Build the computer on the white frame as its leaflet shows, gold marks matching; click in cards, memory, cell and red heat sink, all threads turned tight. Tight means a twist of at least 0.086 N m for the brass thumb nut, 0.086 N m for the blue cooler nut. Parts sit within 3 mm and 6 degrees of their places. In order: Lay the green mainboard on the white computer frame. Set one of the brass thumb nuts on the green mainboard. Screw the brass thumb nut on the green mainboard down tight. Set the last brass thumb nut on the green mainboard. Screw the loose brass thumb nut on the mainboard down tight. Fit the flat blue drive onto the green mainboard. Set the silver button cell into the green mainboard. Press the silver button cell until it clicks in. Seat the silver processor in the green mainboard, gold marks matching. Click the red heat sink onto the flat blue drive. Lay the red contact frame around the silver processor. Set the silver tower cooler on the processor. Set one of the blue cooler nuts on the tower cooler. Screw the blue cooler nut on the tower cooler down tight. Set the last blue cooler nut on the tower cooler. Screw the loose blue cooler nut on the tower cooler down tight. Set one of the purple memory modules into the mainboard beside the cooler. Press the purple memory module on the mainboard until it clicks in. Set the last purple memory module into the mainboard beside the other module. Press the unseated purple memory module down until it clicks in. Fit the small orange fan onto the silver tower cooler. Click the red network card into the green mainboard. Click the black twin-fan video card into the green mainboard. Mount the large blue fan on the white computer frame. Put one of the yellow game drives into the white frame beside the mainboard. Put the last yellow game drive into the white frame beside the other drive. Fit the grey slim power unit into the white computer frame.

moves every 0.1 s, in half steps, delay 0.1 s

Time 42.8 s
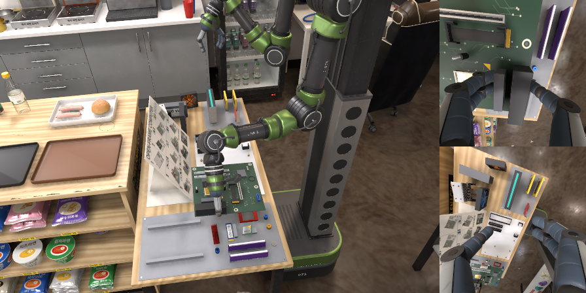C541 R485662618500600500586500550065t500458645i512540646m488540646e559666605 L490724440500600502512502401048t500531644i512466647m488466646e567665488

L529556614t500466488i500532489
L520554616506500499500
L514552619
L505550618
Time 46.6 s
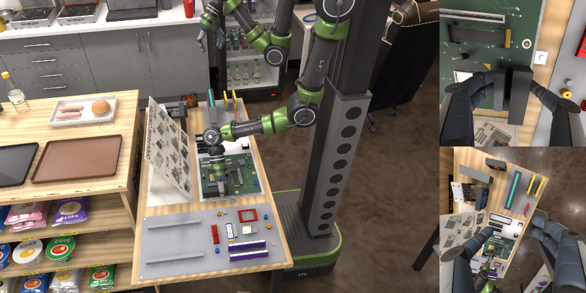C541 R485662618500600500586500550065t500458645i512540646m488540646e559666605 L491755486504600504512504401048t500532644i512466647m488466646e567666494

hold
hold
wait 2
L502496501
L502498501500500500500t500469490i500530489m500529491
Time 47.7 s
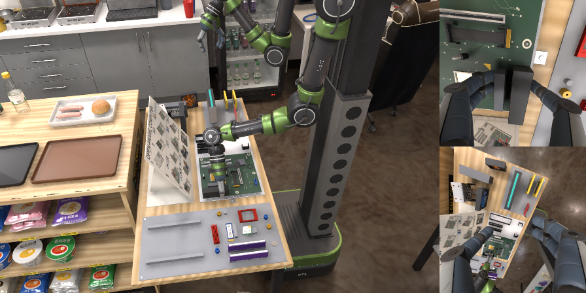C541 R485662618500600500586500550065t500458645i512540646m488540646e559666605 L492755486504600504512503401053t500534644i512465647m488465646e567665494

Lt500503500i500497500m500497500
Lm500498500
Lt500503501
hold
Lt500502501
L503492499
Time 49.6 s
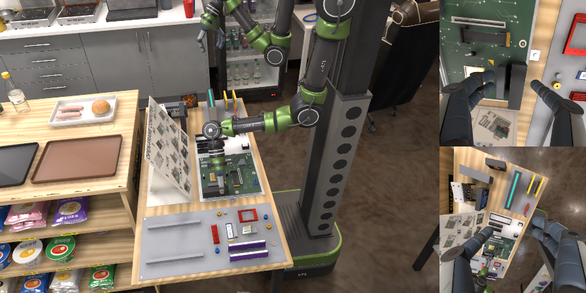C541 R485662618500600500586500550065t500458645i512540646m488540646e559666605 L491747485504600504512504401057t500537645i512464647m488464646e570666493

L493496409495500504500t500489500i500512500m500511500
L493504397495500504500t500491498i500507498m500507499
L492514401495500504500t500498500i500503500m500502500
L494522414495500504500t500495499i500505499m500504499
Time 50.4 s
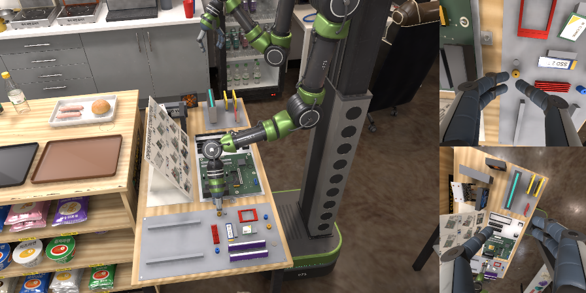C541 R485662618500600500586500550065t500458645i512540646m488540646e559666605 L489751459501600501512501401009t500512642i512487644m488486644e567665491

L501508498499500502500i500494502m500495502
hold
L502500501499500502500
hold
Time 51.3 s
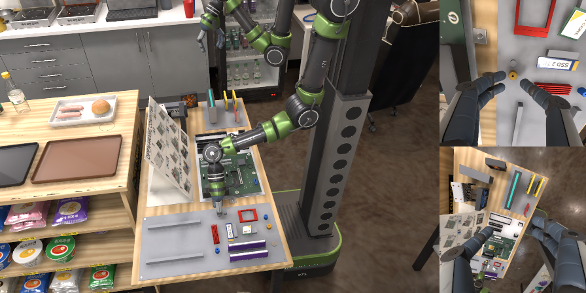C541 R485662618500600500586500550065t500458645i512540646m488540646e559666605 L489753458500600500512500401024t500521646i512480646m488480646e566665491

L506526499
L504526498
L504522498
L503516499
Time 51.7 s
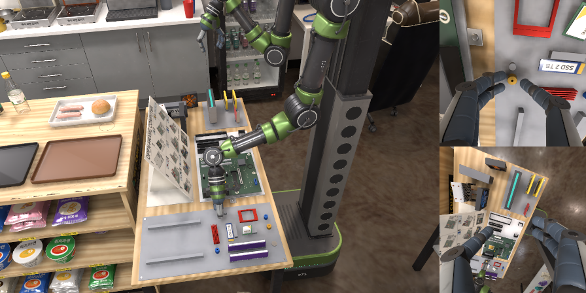C541 R485662618500600500586500550065t500458645i512540646m488540646e559666605 L489758458500600500511500401024t500521646i512480646m488480646e565665490

L503510499
hold
hold
hold
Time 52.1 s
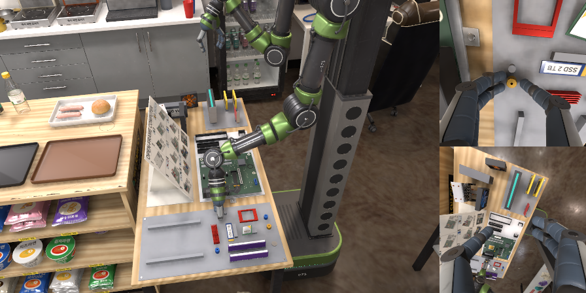C541 R485662618500600500586500550065t500458645i512540646m488540646e559666605 L490759458500600500511500401024t500521646i512480646m488480646e564665490

Lt500496500i500504500m500504500
Lt500495500i500505500m500505500
Lt500495500i500505500
Lt500495500i500505500m500505500
Lt500495500i500505500m500505500
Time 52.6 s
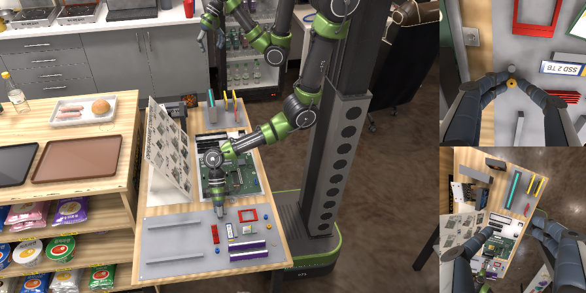C541 R485662618500600500586500550065t500458645i512540646m488540646e559666605 L490759458500600500511500401015t500516646i512485647m488484646e564665490

Lt500495500i500505500m500505500
Lt500499500i500501500m500505500
Lt500496498i500502499m500502499
L502500501t500491496i500506497m500505497
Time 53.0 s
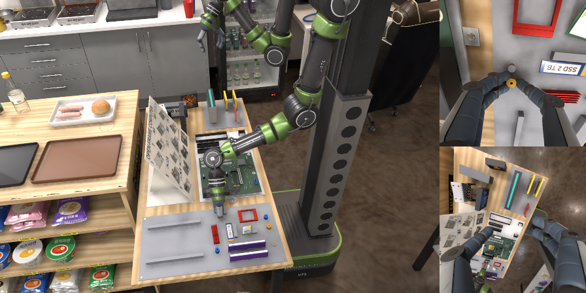C541 R485662618500600500586500550065t500458645i512540646m488540646e559666605 L489759458500600500511500401009t500514646i512488647m488488647e564665490

Lt500487494i500510496m500508496
Lt500487494i500510496m500509496
hold
hold
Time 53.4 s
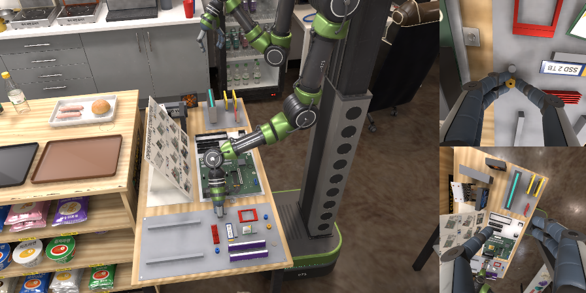C541 R485662618500600500586500550065t500458645i512540646m488540646e559666605 L490759458500600500511500401006t500511644i512488646m488488646e564665490

L504486500t500489496i500510496
L511472502m500510496
L529456506
L548448513
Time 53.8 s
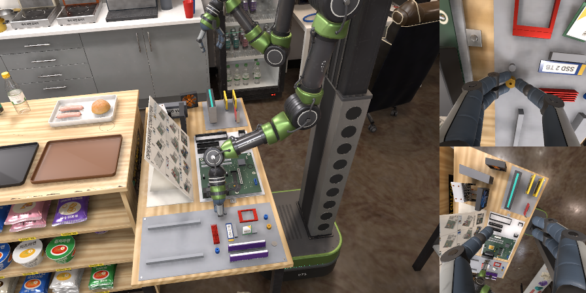C541 R485662618500600500586500550065t500458645i512540646m488540646e559666605 L490757458500600500511500401006t500511645i512488646m488488646e565665490

L569452529
L584460547
L581474571
L567486586
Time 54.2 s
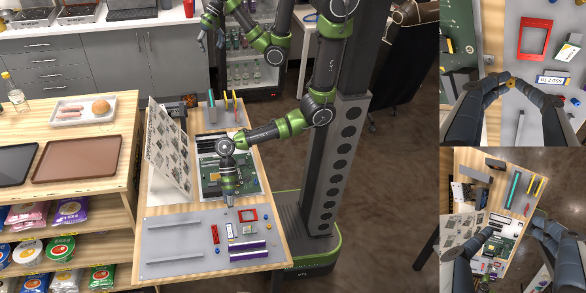C541 R485662618500600500586500550065t500458645i512540646m488540646e559666605 L501749464500600500511500401006t500511645i512488646m488488646e578666493

L542498592500500500500
L523506585
L508512568
L502514550
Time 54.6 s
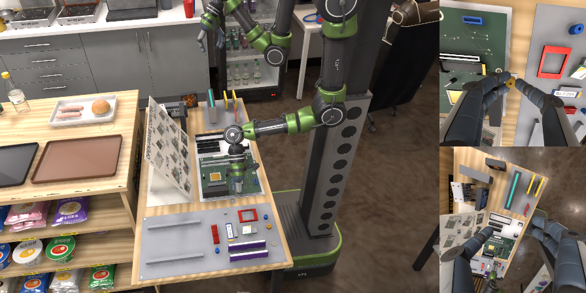C541 R485662618500600500586500550065t500458645i512540646m488540646e559666605 L508749478500600499511499401006t500511645i512488646m488488646e588665492

L499514532
L501512517
L500506507
hold
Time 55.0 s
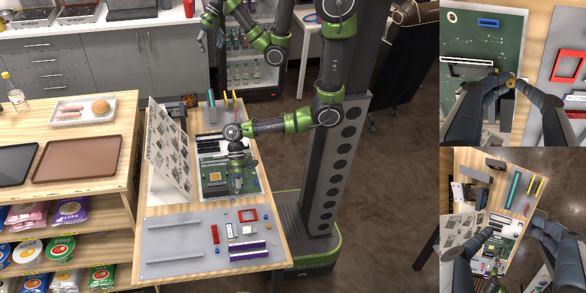C541 R485662618500600500586500550065t500458645i512540646m488540646e559666605 L508751484500600499511499401006t500511645i512488646m488488646e587666492

hold
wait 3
L501502498
L501506498
L500508500
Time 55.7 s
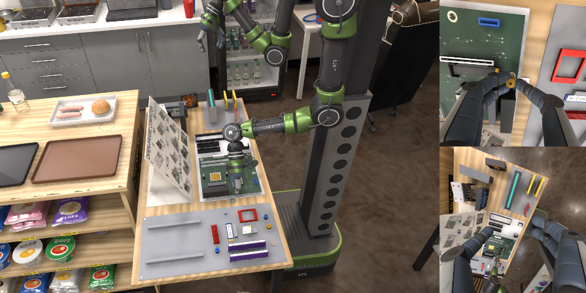C541 R485662618500600500586500550065t500458645i512540646m488540646e559666605 L508752484500600500511500401006t500511645i512488646m488488646e586666492

L500510500
L502512501
L503512499
L503512499
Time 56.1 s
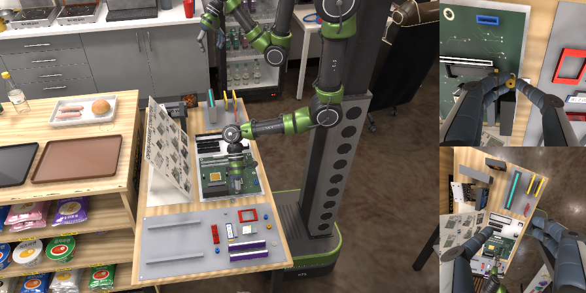C541 R485662618500600500586500550065t500458645i512540646m488540646e559666605 L507753484500600500511500401006t500511645i512488646m488488646e585666492

L503510499
L503508499
L502508501
hold
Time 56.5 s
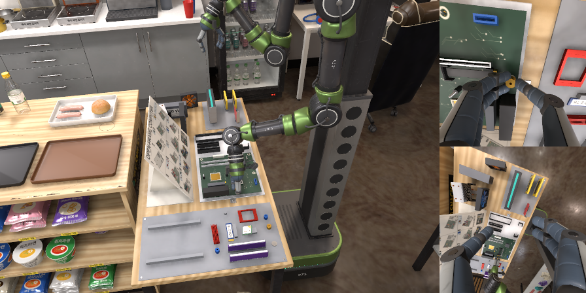C541 R485662618500600500586500550065t500458645i512540646m488540646e559666605 L508755484500600500511500401006t500512645i512489646m488489646e585666492

L502504501
L502498501
hold
hold
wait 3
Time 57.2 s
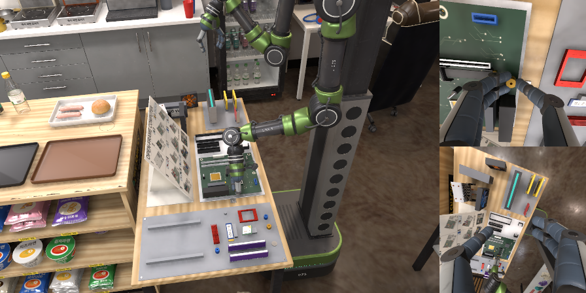C541 R485662618500600500586500550065t500458645i512540646m488540646e559666605 L508756484500600500511500401006t500512645i512489646m488489646e585666492

Lt500490496i500509497m500507498
Lt500495498i500504499m500503499
Lt500501500i500499500m500499500
Lt500502500i500498500m500498500
Lt500503500i500497500m500497500
Lt500503500i500496500m500496500
Lt500510500i500490500m500490500
Lt500508500
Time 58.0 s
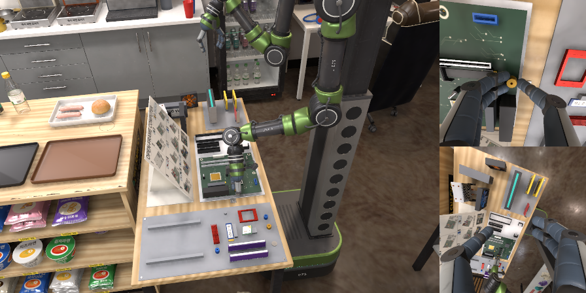C541 R485662618500600500586500550065t500458645i512540646m488540646e559666605 L508756484500600500511500401013t500516646i512486646m488486646e585666492

hold
hold
Li500496501m500498501
L500500500506502501500m500498501
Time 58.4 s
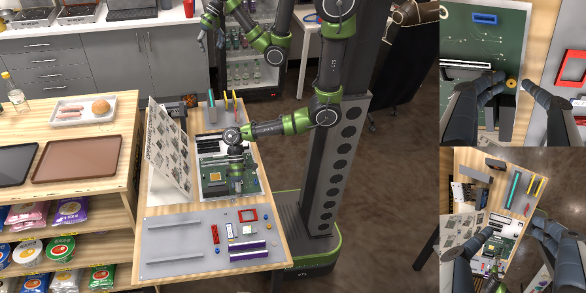C541 R485662618500600500586500550065t500458645i512540646m488540646e559666605 L508756484500600500511500401028t500524646i512479646m488479646e585666492

L501498498513508501500i500496501
L502496497521514501500i500496501m500498501
L502494497528518501500
L503492495531520500500
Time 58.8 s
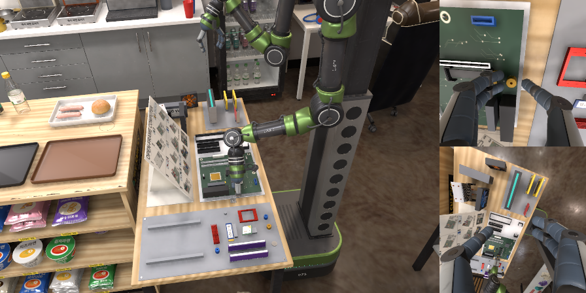C541 R485662618500600500586500550065t500458645i512540646m488540646e559666605 L508755484500600508506508400030t500524646i512476647m488477647e586666492

L501492494533522499500i500501500
L501492494533524499500m500500499
L501492494533522499500
L496494495528518501500
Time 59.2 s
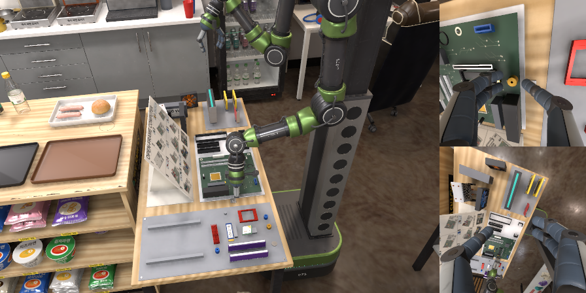C541 R485662618500600500586500550065t500458645i512540646m488540646e559666605 L508754483503596527494527404031t500524646i512476647m488477647e588665494

L488496497518512502500
L487498499
L491500499504504500500
hold
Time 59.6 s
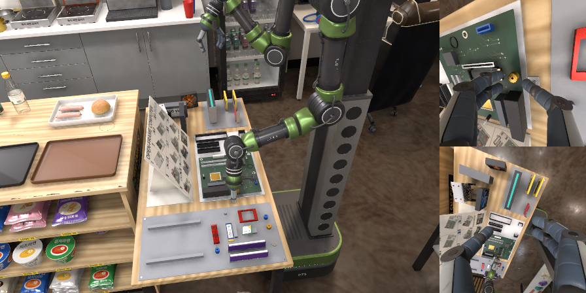C541 R485662618500600500586500550065t500458645i512540646m488540646e559666605 L506754483505593536487537408030t500524646i512476647m488477646e586666494

hold
hold
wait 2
L528498508
L549498516
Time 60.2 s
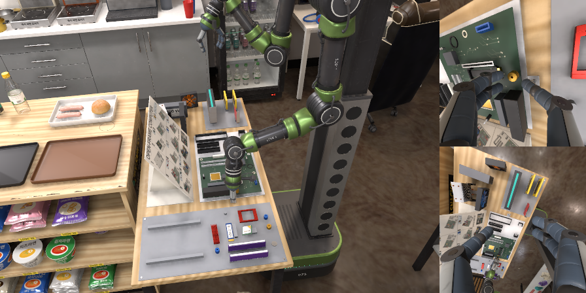C541 R485662618500600500586500550065t500458645i512540646m488540646e559666605 L506754483505593537486537408030t500524646i512476647m488477646e585666494

L544500527
L518500535
L492500535
L477500530
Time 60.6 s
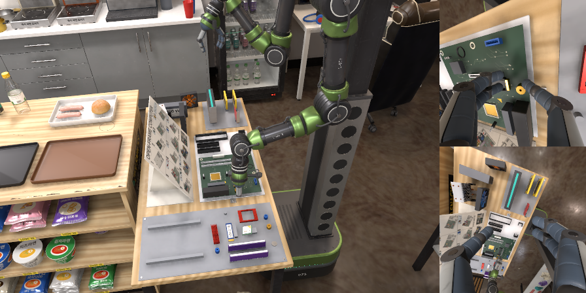C541 R485662618500600500586500550065t500458645i512540646m488540646e559666605 L511754487505593537486537408032t500525646i512476647m488477646e591665495

L463498517
L452500506t500494499
L455500482t500492499
L468500464t500491499
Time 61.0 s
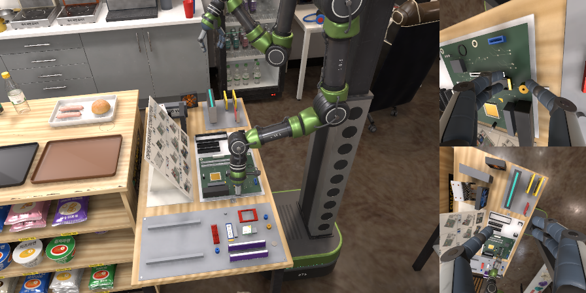C541 R486662617500600500586500551065t500458645i512540646m488540646e559666605 L509753488506593536488536408038t500532646i512476647m488477646e589665494

L514504473t500488498
L545500492
L543500517t500501500
L523498531
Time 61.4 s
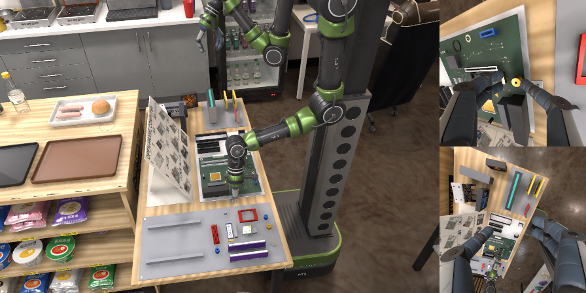C541 R484663618500600500586500550065t500458645i512540646m488540646e559666605 L509754485505593537487537408029t500522645i512476647m488477646e588665495

L497500536t500501500
L478500531t500499500
L461500518
L450498502501500503500
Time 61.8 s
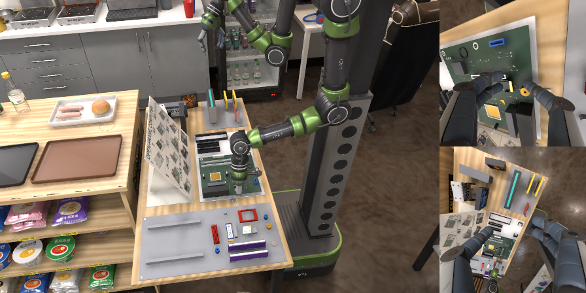C541 R486662617500600500586500550065t500458645i512540646m488540646e559666605 L512754489506593536487537408034t500527646i512476647m488477646e591665494

L453498478t500496500
L463498461t500495500
L498502473
L540502492t500494499
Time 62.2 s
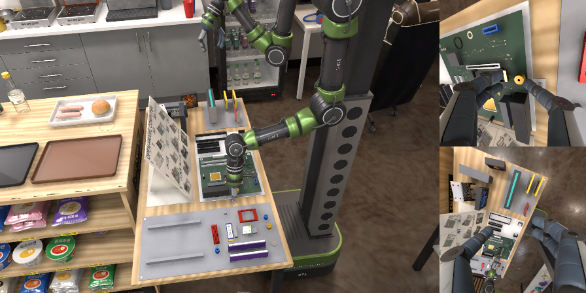C541 R486662618500600500586500550065t500458645i512540646m488540646e559666605 L506754485505593537487537408032t500525646i512476647m488477646e586666494

L542498516t500499500
L521496531t500502500
L497498536
L478500531
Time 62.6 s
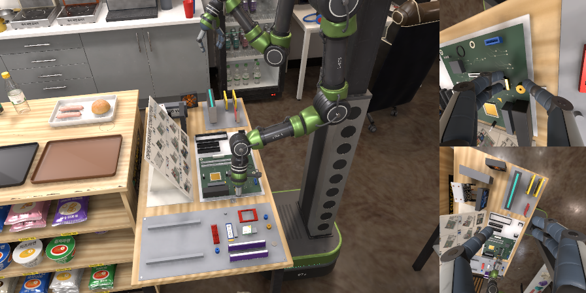C541 R485662618500600500586500550065t500458645i512540646m488540646e559666605 L511754487505593537487537408033t500526646i512476647m488477646e591665495

L461500518t500496499
L450500505t500494499
L453500481t500492499
L467500463t500491499
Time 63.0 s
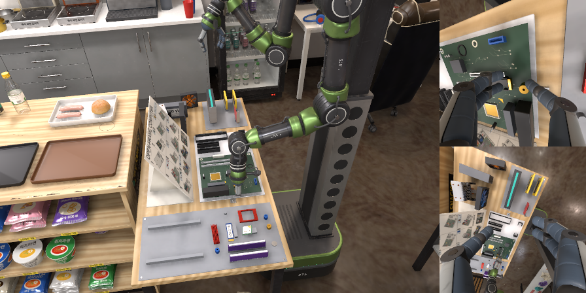C541 R486662617500600500586500551065t500458645i512540646m488540646e559666605 L510753488506593536489536407038t500532646i512476647m488477646e589665494

L514504473t500488498
L546500490t500493499
L544498515t500501500
L523498531
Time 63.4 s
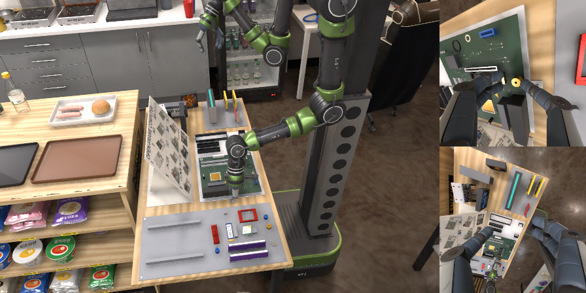C541 R484663618500600500586500550065t500458645i512540646m488540646e559666605 L509754485505593537487537408028t500522645i512476647m488477646e588665495

L495500535t500502500
L477500530
L461500518t500498500
L450500505
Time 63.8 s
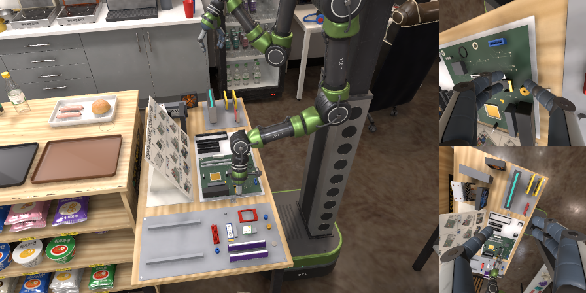C541 R486662617500600500586500550065t500458645i512540646m488540646e559666605 L512754489506593536487537408035t500528645i512476647m488477646e591665494

L453498481t500494500
L465498462
L505504473t500490499
L540502492t500494499
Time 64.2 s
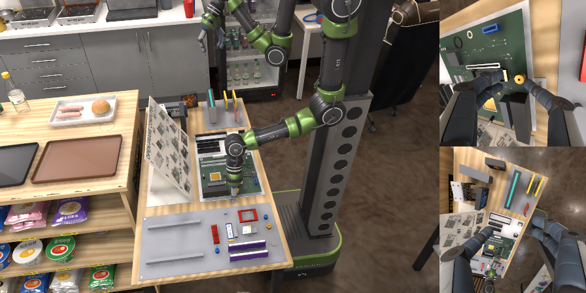C541 R485662618500600500586500550065t500458645i512540646m488540646e559666605 L506754485505593537487537408032t500525646i512476647m488477646e586666494

L542498516t500499500
L523496531t500502500
L498498534
L478500531
